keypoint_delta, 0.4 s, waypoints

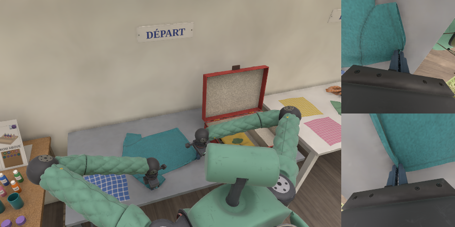R 198 1178 1029, -2 100 5, -43 -6 90, 4. L -91 1178 795, -2 100 5, 42 6 -91, 3. Base. Camera 1192, 1 62 78, 100 -1 0

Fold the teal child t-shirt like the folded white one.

R499500503502501494498501502 L498496504499500501503501493 B500500500
